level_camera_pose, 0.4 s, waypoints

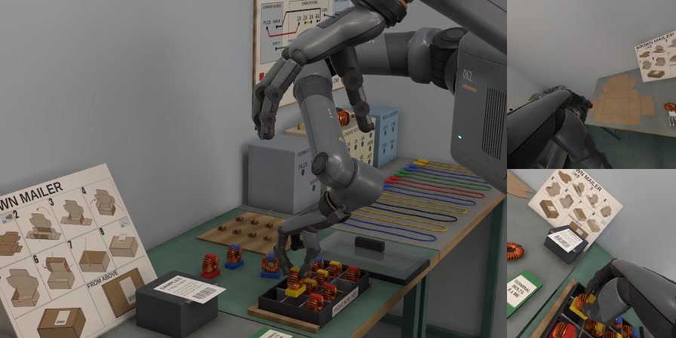R 89 585 1402, -5 100 3, -87 -6 48, 15, tips 16 30 123, 25 62 125, 6 62 124, -13 42 56. L 73 184 869, 0 100 0, 99 0 14, 96, tips 17 13 122, 29 -106 123, 6 -107 125, -18 -107 121. Base. Camera 687, 0 27 96, 100 -1 0
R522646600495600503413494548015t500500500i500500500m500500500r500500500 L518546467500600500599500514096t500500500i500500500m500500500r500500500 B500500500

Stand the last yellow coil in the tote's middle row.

R523648600495600503413494549000t503526490i499486496m500488495
